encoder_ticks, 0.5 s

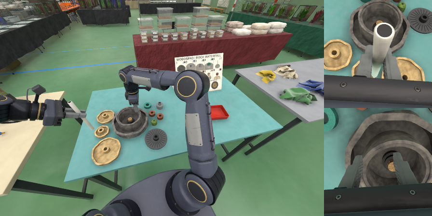R joints -17 42 11 70 -26 79 -42, 534 -52 119, 0 0 -100, -97 24 0, 47. L joints 10 12 -1 89 32 74 84, 477 194 225, 19 -74 -64, -97 -25 0, 15. Torso joints 393. Base. Head -21 47. Camera 47 -28 607, 63 -25 -73, -37 -93 0
1850,2528,2176,2844,1751,2945,1570,47,2157,2190,2032,3065,2411,2892,2999,15,393,0,0,2048,1804,2582

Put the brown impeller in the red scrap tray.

1774,2566,2169,2838,1764,2932,1713,47,2157,2190,2032,3065,2412,2893,2999,1,393,0,0,2048,1804,2583
